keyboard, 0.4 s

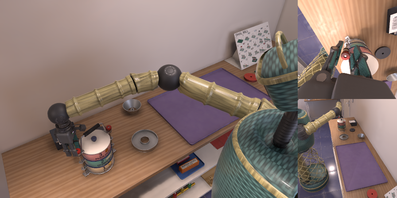R -378 877 684, 1 100 0, 3 0 100, 34. Base. Camera 1087, -2 65 76, 100 3 0

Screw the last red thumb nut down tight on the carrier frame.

> s2 q8 z3
